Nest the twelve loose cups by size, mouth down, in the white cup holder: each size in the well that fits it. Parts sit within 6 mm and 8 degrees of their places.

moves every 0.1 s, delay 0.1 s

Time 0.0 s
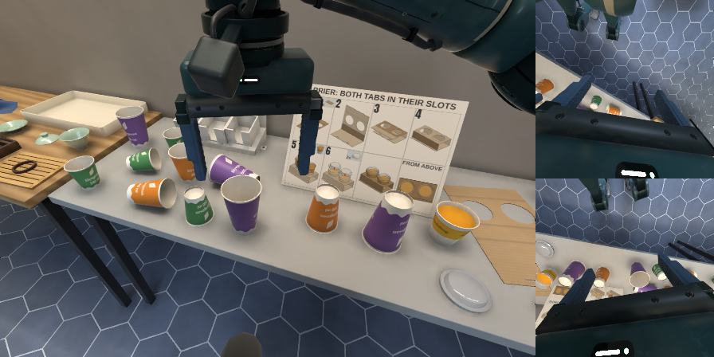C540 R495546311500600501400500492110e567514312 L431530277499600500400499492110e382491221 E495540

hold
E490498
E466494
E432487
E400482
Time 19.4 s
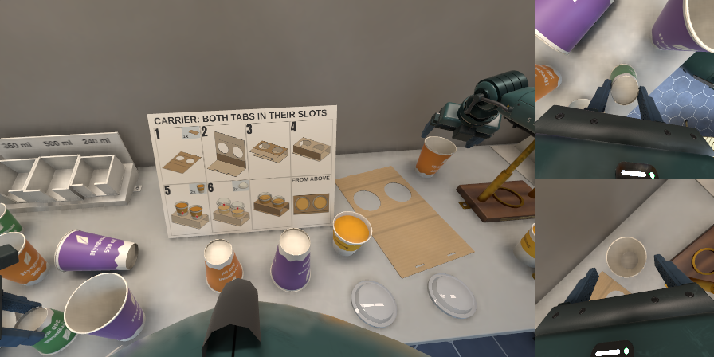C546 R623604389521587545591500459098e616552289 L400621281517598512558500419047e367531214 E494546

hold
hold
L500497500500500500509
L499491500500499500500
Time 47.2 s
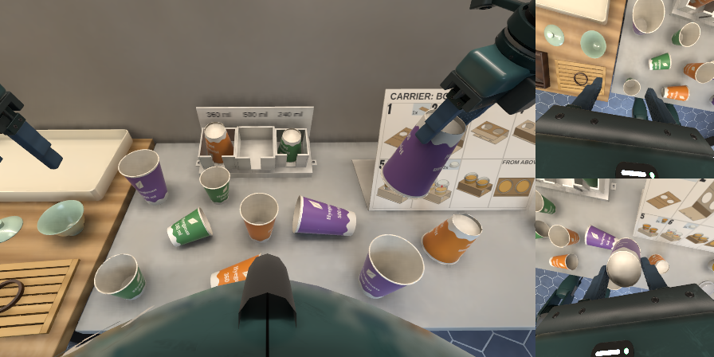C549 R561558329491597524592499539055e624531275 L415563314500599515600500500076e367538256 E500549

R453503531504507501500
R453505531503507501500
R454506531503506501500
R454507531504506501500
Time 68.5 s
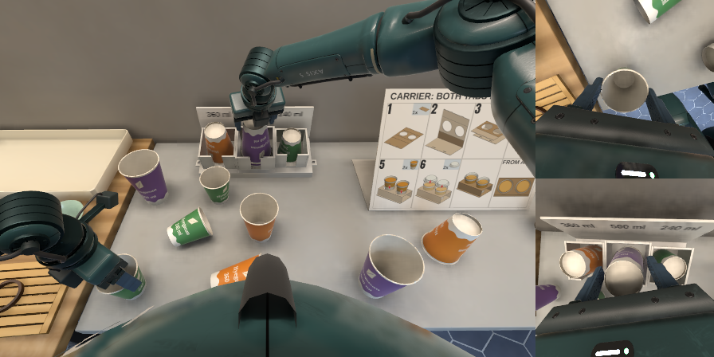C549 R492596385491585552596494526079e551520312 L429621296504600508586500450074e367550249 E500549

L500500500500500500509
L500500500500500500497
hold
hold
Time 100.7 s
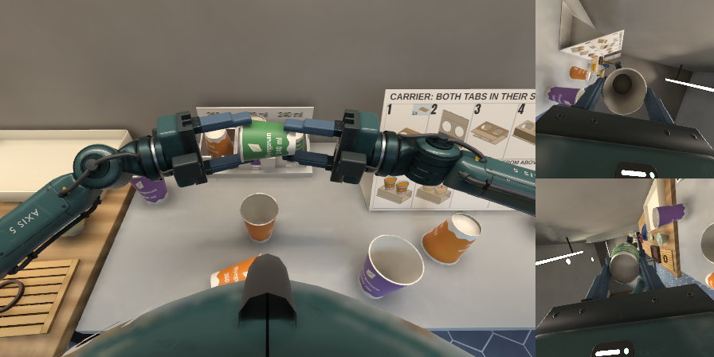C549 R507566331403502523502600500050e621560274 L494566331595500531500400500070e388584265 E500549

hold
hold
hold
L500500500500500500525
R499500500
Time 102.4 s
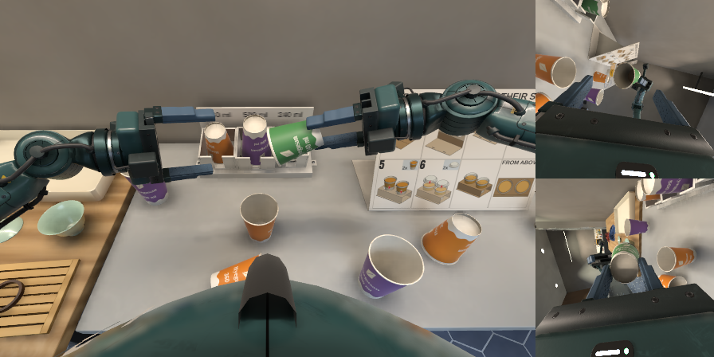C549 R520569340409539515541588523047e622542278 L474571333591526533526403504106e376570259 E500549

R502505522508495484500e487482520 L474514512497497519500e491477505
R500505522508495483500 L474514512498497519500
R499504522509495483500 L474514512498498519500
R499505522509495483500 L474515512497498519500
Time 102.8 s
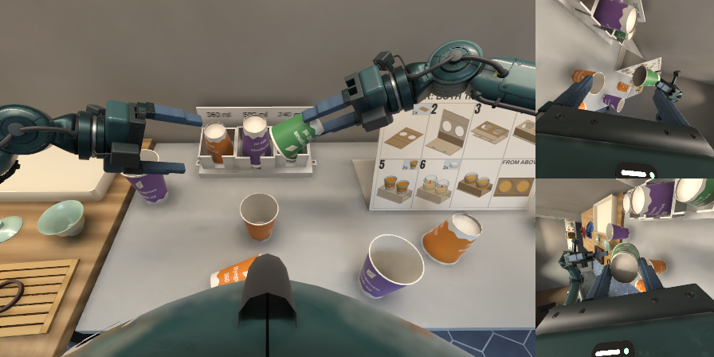C549 R520571350420558515559572537047e616535287 L463577338579551535551415508106e373562261 E500549

R499505523508496484500 L473513512497497519500
R498506523508496484500 L473513512497497519500
R497506522509495484500 L473514511497498519500
R497506522509495483500 L474514512498498519500
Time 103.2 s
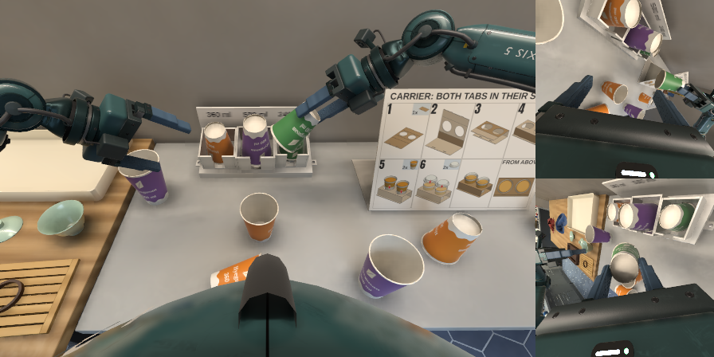C549 R520573358433572517569554548047e610530293 L453582342563569535570430513106e373559264 E500549

R497506522509495483500 L474513512498497519500
R497506522509495483500 L474513512498497519500
R497507522509495484500 L473513512497498519500
R497508521508495484500 L473513512497498519500
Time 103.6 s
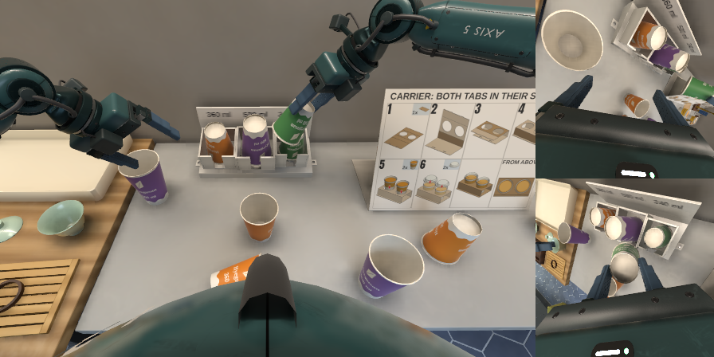C549 R518576369453585523576526560047e597524302 L440588348537586534588455518106e376558271 E500549

R498507519508495484500 L474513512498497519500
R498508516509495483500 L476513510498497519500
R499508514509496483500 L479511509497498519500
R500508512508496484500 L482510508497498519500
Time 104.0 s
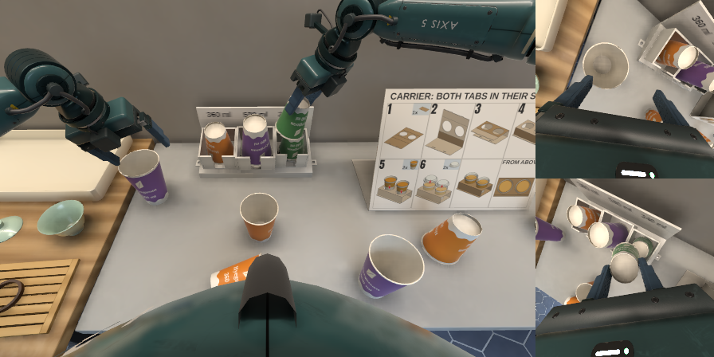C549 R518578375470591530575502566047e589521306 L431593352514594532595479523106e378557276 E500549

R501508509507496487500 L486509507498498515500
R501507506505497491500 L490507505499498511500
R500504503503498495500 L494504502500499507500
R500502502 L498502501
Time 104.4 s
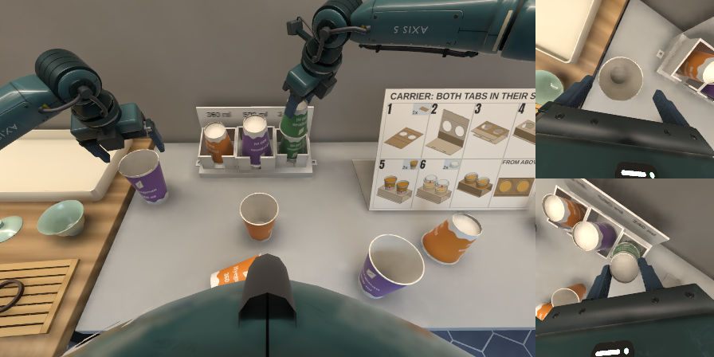C549 R518581379484592537570484569047e581518308 L425597355493595530597499525106e382557281 E500549

R500501500501500499500 L500501500
R500500500
R500500500500500500500
hold
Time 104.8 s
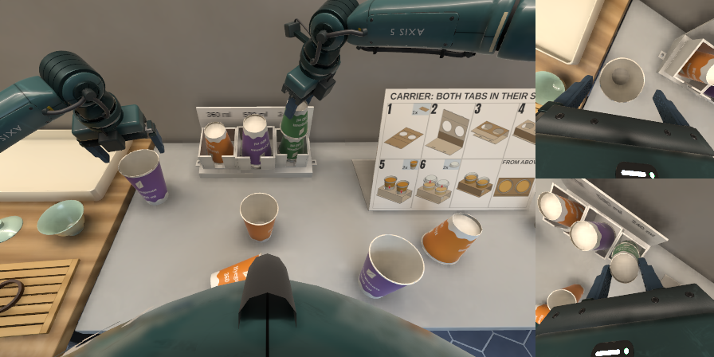C549 R518582379485591538570482570047e581518308 L425597355492595530597500525106e382557282 E500549

R500502500 L500502500500500500497
R501511504501500501500e499502501 L498510501500500500496
R501523507503500501500 L496519502
R501532509 L497522504499500500497
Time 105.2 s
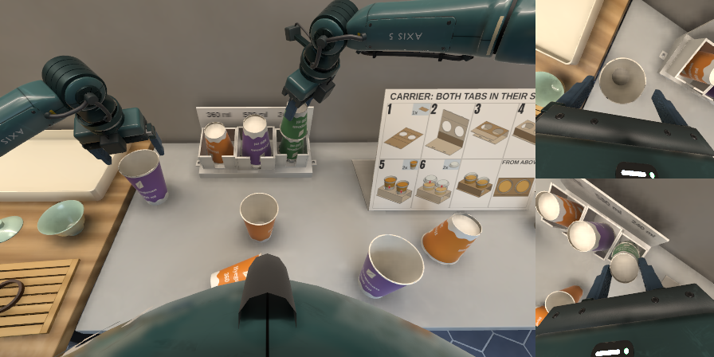C549 R518586381485591539570482569047e580520309 L424601355492595530597500525102e382559281 E500549

R500534509 L498519505
R500529509 L499516505500500500497
R500523509 L498514504
R500520507 L499508502500500500497
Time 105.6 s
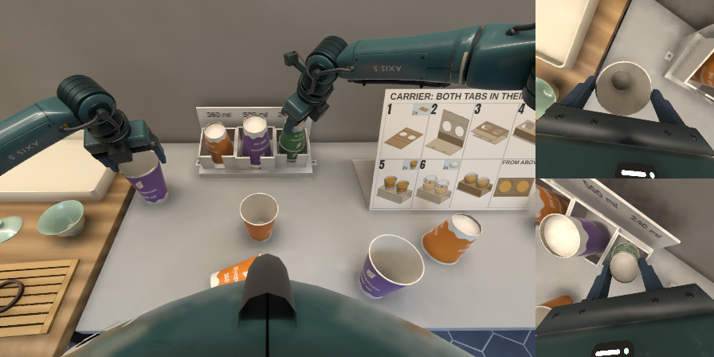C549 R518598384485590540570481569048e578526310 L424608357492595529597500525096e383561281 E500549

R500519505500501500500 L500503501
R501516504 L501500501500500500497
R501512504
hold
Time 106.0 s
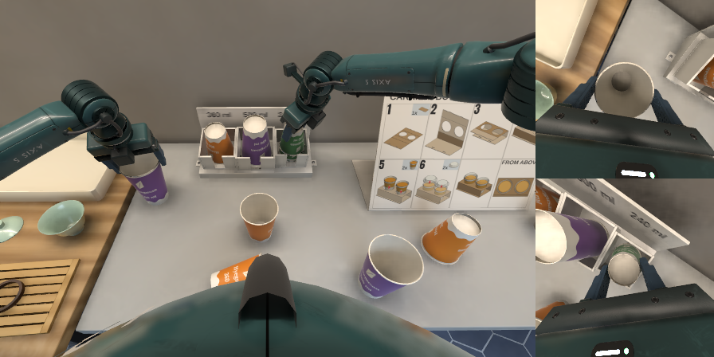C548 R518604386485590540570482569052e576530312 L424609358492595529597500525091e384562281 E500549

R501505502500500500517
L500500500500500500497
L500500500500500500496
L500500500500500500509
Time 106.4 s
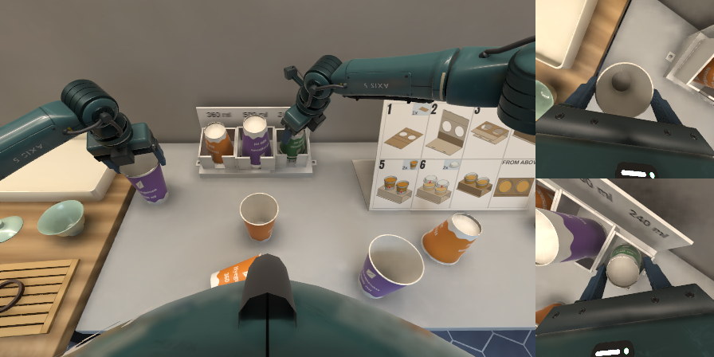C549 R518606386484590540570482569067e575532312 L424609357492595529597500525089e384561281 E500549

L500500500500500500497
hold
hold
L500500500500500500496
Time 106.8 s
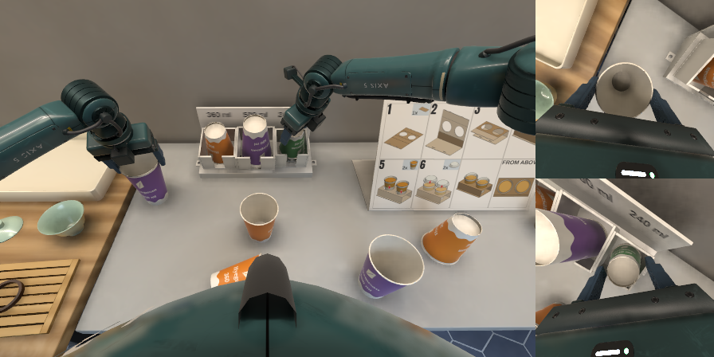C549 R518605386484590540570482569069e575532312 L424609357492595529597500525087e384561281 E500549

hold
hold
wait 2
R500486497 L500497500
R500474493500500500506 L500493500
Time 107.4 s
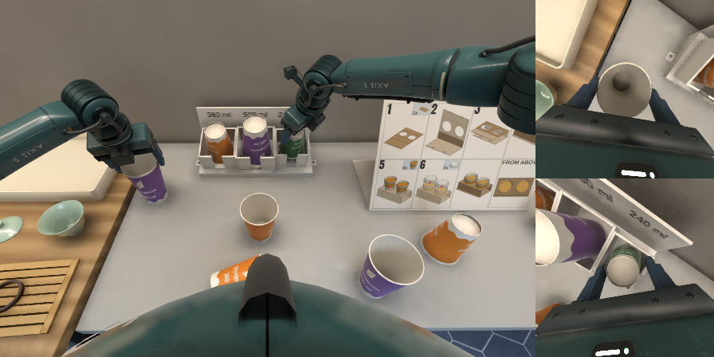C549 R518605386484590540570482569069e575532312 L424609357492595529597500525084e384561281 E500549

R500473488498501504500 L502486499501500498500
R501482484496502508500 L506483498502500496497
R502487482493503512500 L513483496503501491496
R502488480492504515500 L520484494503503486509
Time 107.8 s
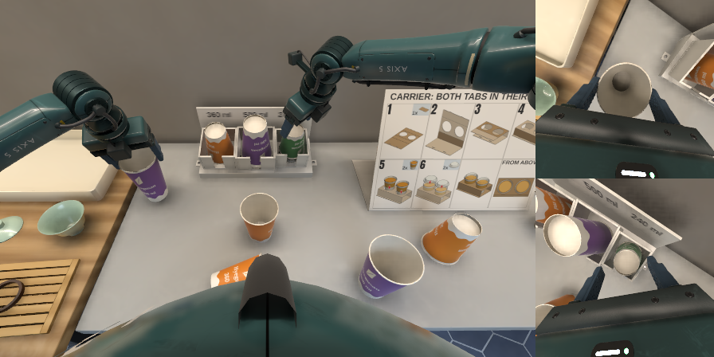C549 R519596382480590538572487568075e581526310 L425604357495595531597497525083e383560281 E500549

R502489479491504516500 L524485492504503483497
R502489479491504516500 L526485490504503482500
R502489479491504516500 L527485490504503482500
R502489479491504516500 L527485490504503482500
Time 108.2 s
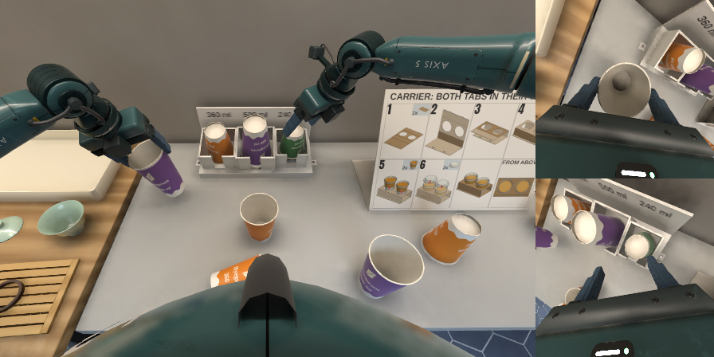C549 R519591373462588529576512564075e593528305 L435597354518592536594474521081e379560276 E500549

R502489479491504516500 L528484490503503482500
R503489479491504516500 L528484489503503483500
R503489479491504516500 L528485489503503482500
R503489478491504516500e522507482 L527485489503503482500
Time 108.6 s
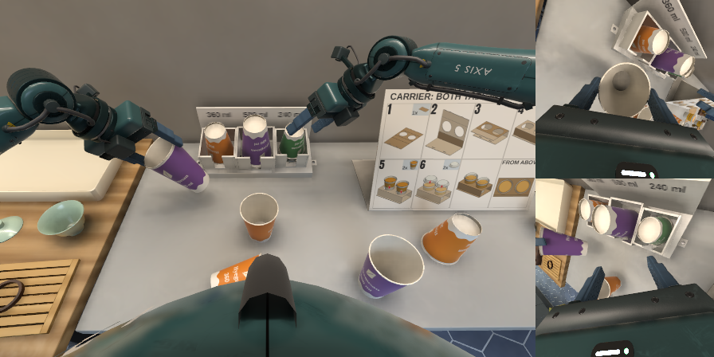C549 R521586363441578520573541554075e606533297 L448590348545581539583447514080e376561270 E500549

R502488479492504516500e521508482 L527484489503503482500e496502490
R502488479492504516500 L528484488502504482500
R503488479491504516500 L527483489502503482500
R503489479491504516500 L527486489502503482500
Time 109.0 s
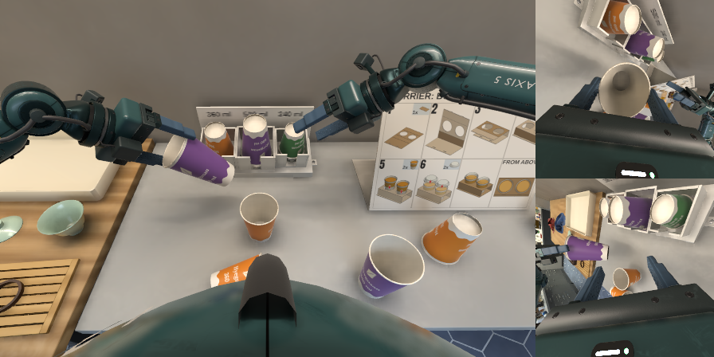C549 R521581355427566517565561545075e612536291 L458584344564566539569428509080e375562267 E500549

R503488480491504517500 L527484489502503482500
R503488479491504517500 L527484488502503482500
R503488479491504516500 L527484488502503482500
R503488479492504516500 L527484488502503482500
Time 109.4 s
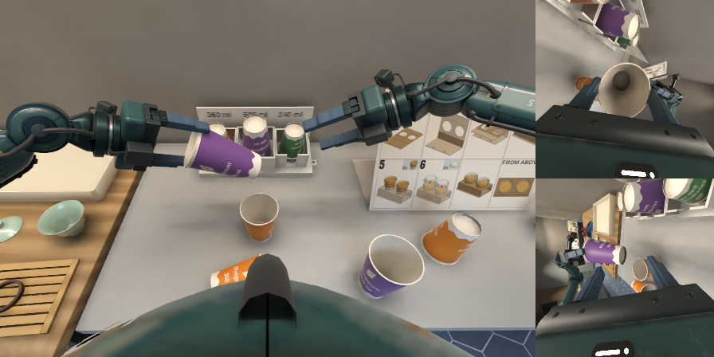C549 R523577346414549514551580532075e620542282 L470577339580546538548413504080e376566264 E500549

R503488480492504516500 L525484488501503482500
R503488481491504516500 L524485489501504482500
R502489483491504516500 L521486490501504482500
R501490484491504516500 L518488492500503482500
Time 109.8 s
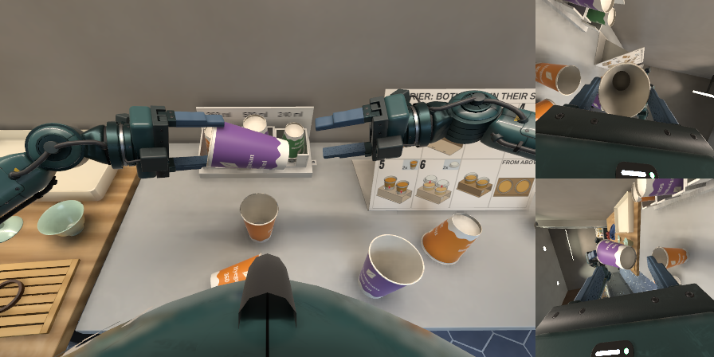C549 R524571336405527515529594517075e626548271 L482570334592520533521402501080e381576263 E500549

R501490486491504516500 L514490493500502485500
R500491488492504516500 L510492495500501489500
R498493491494504513500 L506495497500501494500
R497495493495503509500 L503498499
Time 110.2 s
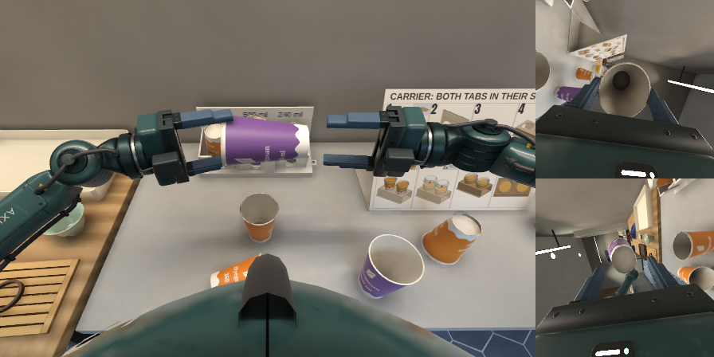C549 R524568331402509519510599505075e628551265 L487566331595502531502400501080e385583261 E500549

R498497497497501505500 L501500499500500499500
R499498499499500503500
L500500500
R500500499
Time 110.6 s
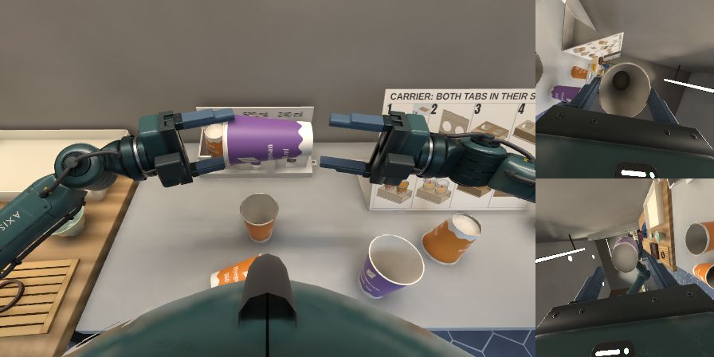C549 R523566329402500521500600500075e628554263 L488565331595500531500400500080e386584261 E500549

hold
hold
R493501504500500500497
R485501507500500500496
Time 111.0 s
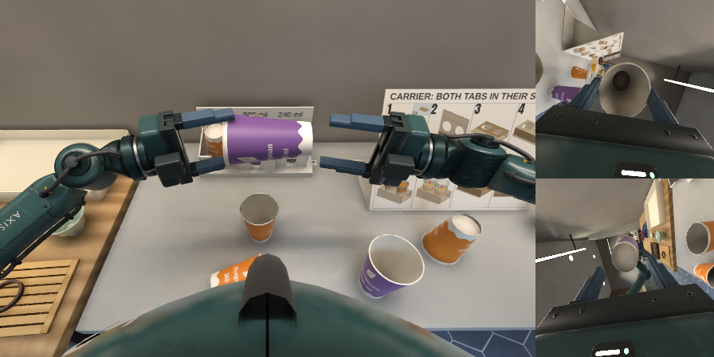C549 R523566329402500521500600500075e628554263 L487565331595500531500400500080e386584261 E500549

R481501506
R482501502500500499497
R483500500
R486500499500500500497
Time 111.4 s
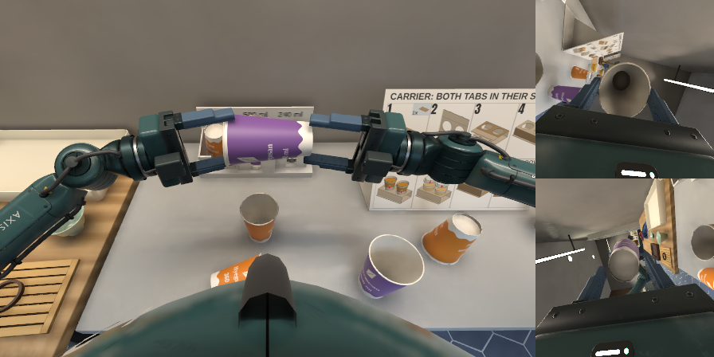C549 R515566331402500521501600500068e625556269 L487565331595500531500400500080e386584261 E500549

R492500500
R497500500499500500497
hold
R500500500500500500497
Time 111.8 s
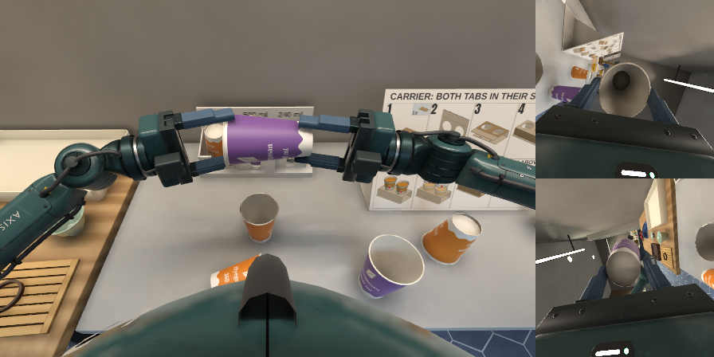C549 R512566331402501521500600500062e623557271 L487565331595500531500400500080e386584261 E500549

hold
R500500500500500500497
hold
hold
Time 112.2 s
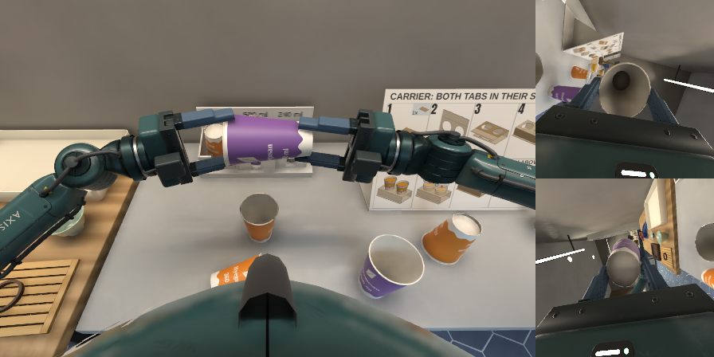C549 R512566331402501521500600500056e623557271 L487565331595500531500400500080e386584261 E500549

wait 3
R500500500500500500497 L500500500500500500530
R499501500500500500509
R499501500500500500497
R501500500
R508499501501500498500
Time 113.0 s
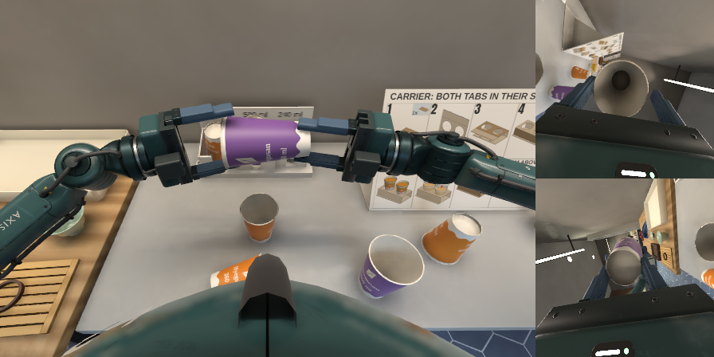C549 R512567331402501521500600500056e623557272 L487565331595500531500400500105e386584261 E500549

R514499503501501495500 L498500499
R511498509501501490509 L487500495
R503496514502501484497 L473500492
R495494519502502481500 L460500492
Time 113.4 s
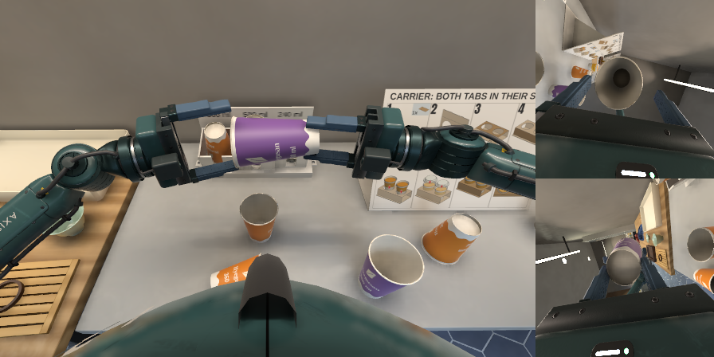C549 R516566334403510522511599501055e624549272 L484565330595500531500400501110e383583256 E500549

R490494520502503480509e490453526 L454500493501501500500
R488494520502503480509e484446526 L450499495
R487493521503503480500 L449499497
R487494521503503480500 L450499498
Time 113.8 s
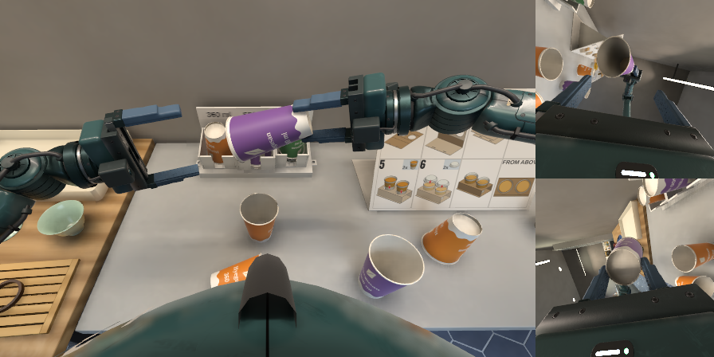C549 R513563341409533525535594503055e621533281 L467565327595500530500400500110e379580246 E500549

R487495520502502480500 L453500498
R487495520502503480500 L460500498
R486495520502503480500 L470500499
R487495520503503480500 L483499500
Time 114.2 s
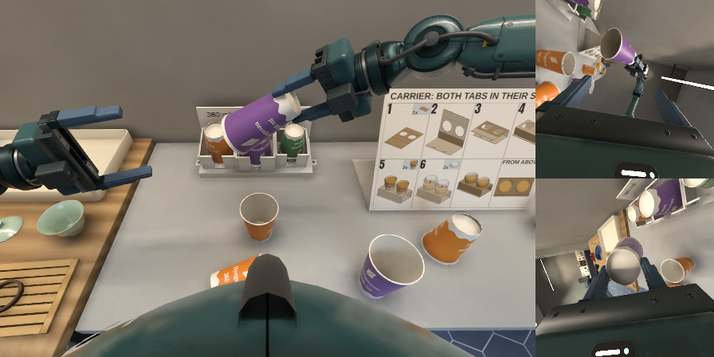C549 R507560351426559531564577505055e603505291 L446565326595501530501400500110e376576237 E500549

R487495520503502480500
R486495520503502480500
R486496520503503480500
R486497520503503480500
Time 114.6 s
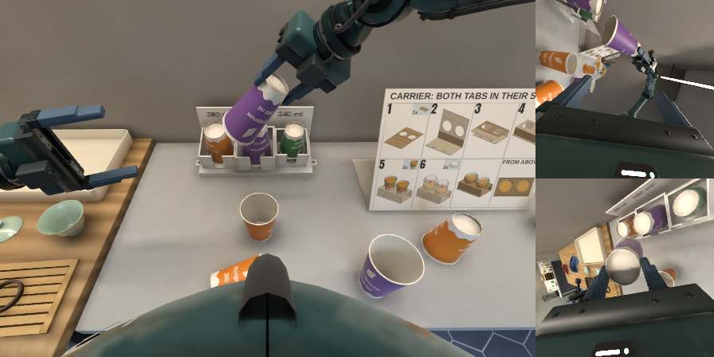C549 R502558359444575535581558505055e587493293 L443565326595501530501400500110e375576237 E500549

R486498520502502481500
R487499519502502481500e454497508
R489501518503502481500e457503509
R491503516503502480500e460509509
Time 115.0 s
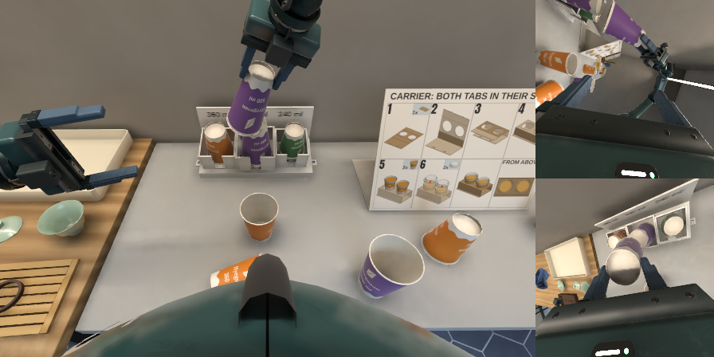C549 R496557367469587539595532503055e566488296 L443565326595501530500400500110e375576237 E500549

R494506513503502481500e465514510
R497508510502502485500e474514509
R499507507502501489500e481510505 L500500500
R500505504501501493500
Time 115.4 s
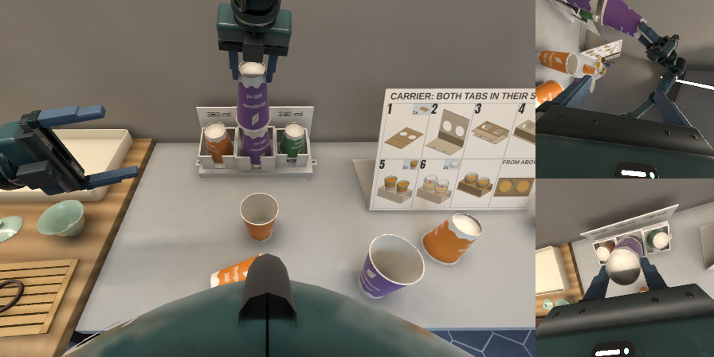C549 R493559373494590543600506501055e551493300 L443565326595500530500400500110e376576237 E500549

R500503501
hold
hold
R503509504501498503500
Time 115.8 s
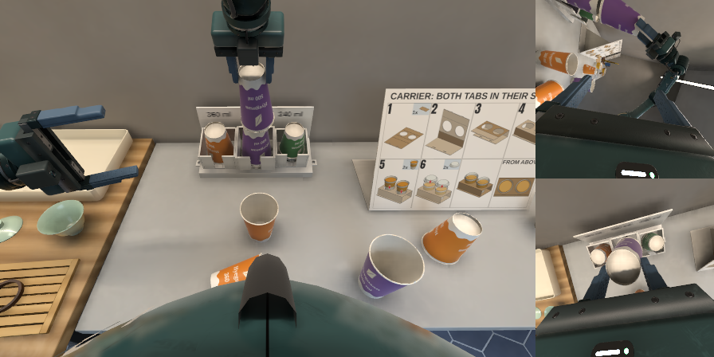C549 R493560374500590543600500500055e548494301 L443565326595500530500400500110e375576237 E500549

R504519507502497505500e515510509
R504528508501498504500e513518512
R501532508e503521512
R499534509e498522511
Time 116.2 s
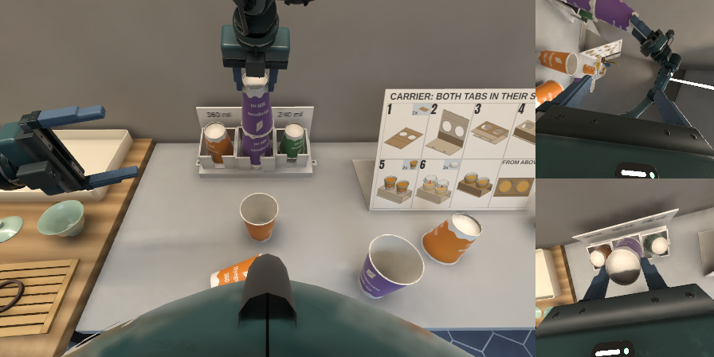C549 R494569376495589545600505503055e552501305 L443565326595501530501400500110e375576237 E500549

R499534509e499525512
R500533508e499525511
R500531508
R500526508
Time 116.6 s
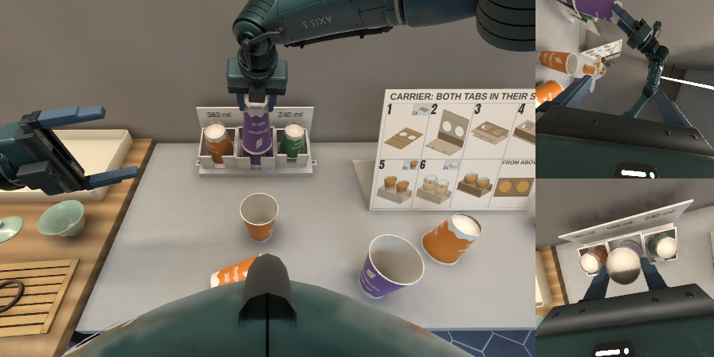C549 R494582380495589544600505503055e551509309 L443565326595501530501400500110e375576237 E500549

R500522508
R501520507500500500509e498518505
R501518506500501500509e501519505
R502513504500501500509
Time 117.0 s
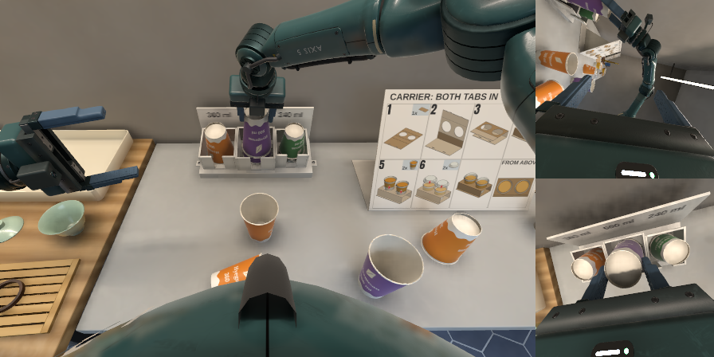C548 R494591383494589545600505503059e550516311 L443565326595500530500400500110e376576238 E500549

R502507503500500500518
hold
hold
hold
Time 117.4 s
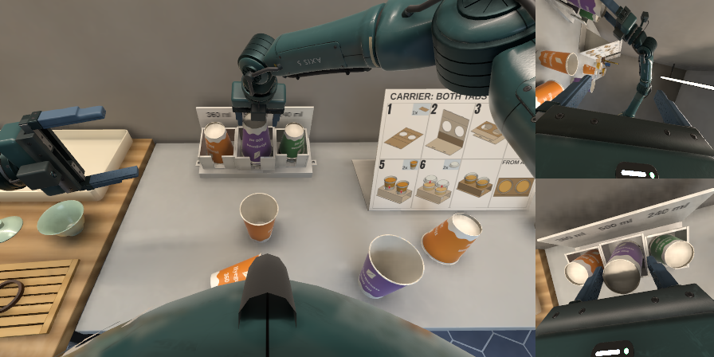C549 R494594384494589545600505502079e550520312 L443565326595501530500400500110e375576237 E500549

hold
hold
hold
R500497499
R500486496
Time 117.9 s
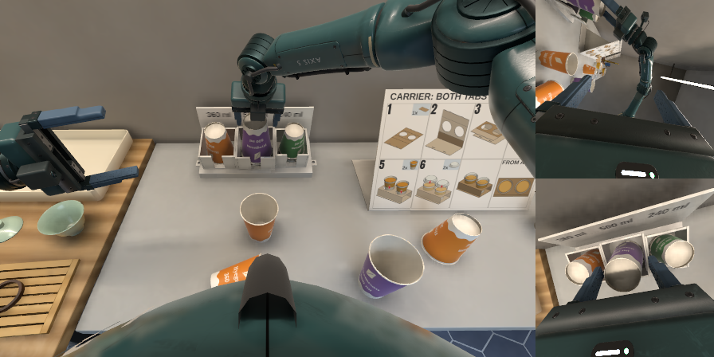C549 R494594384494589545600505502078e550520312 L443565326595501530500400500110e376576237 E500549

R500476492500499500507
R499479484499496499500
R498491476498491497500
R497500471498487496500
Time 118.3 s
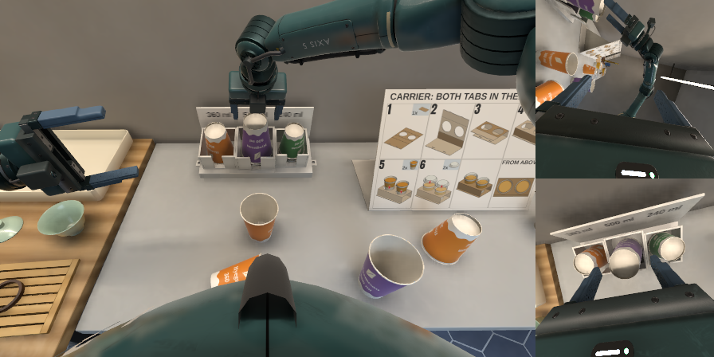C549 R494587379494590544600504506085e553514311 L443565326595500530500400500110e376576237 E500549

R496504469498484496500
R496506468497482496500
R496507468496482495500
R496507469497482495500
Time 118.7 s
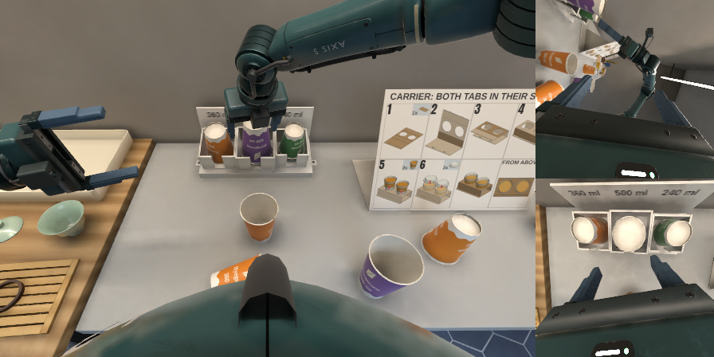C549 R492588365489592539595498530085e557510309 L443565326595500530500400500110e376576237 E500549

R496508468497482496500
R497508468497482496500
R497508469497482495500e503496498
R496508469497482495500e500497499
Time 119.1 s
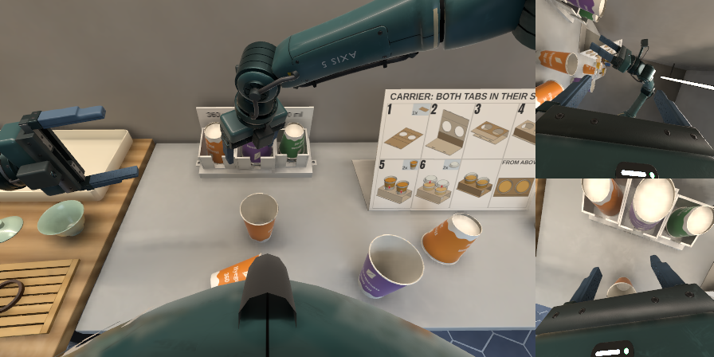C549 R490592352486594532584494554085e561508309 L443565326595500530500400500110e375576237 E500549

R496509469496483496500e501498499
R497509469496483496500e501501500
R497509469497482495500
R497509469497482495500
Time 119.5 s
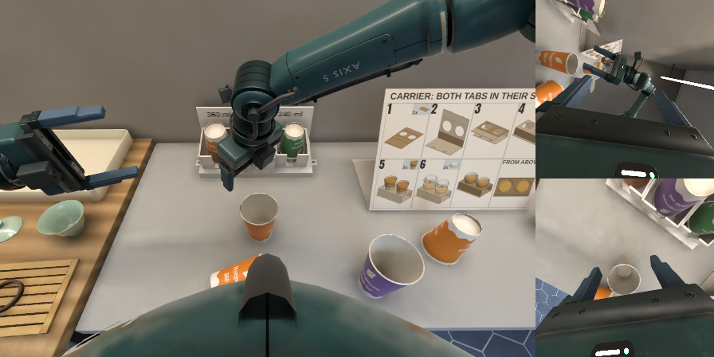C549 R489595339486596523567492574085e561507308 L443565326595501530500400500110e375576237 E500549

R497509468497482496500
R497509468497482496500
R497510469497482495500
R498510470497482495500
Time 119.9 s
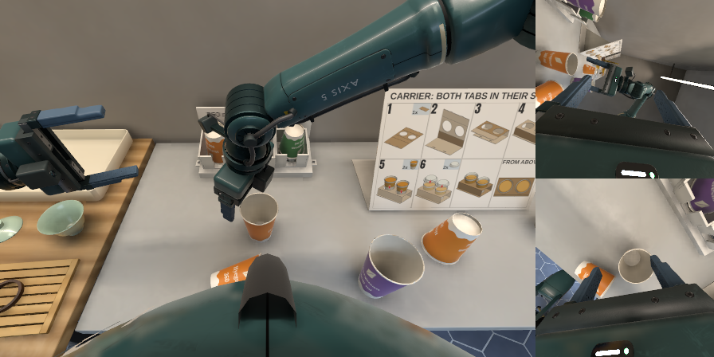C549 R487599325487598516544491590085e560508309 L443565326595501530500400500110e375576237 E500549

R498510470496483495500
R498510470496483496500
R497511469497482496500
R498510471497482496500e487504501
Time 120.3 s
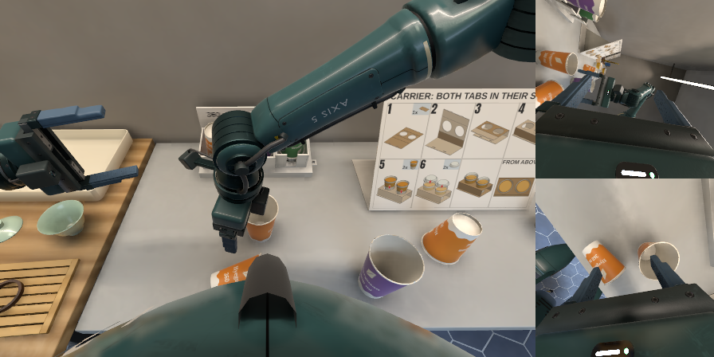C549 R486604312491599508519494598085e556510310 L443565326595501530500400500110e375576237 E500549

R498510472497482495500e484502500
R499510476497483495500
R499510478497483496500
R499509484497486497500
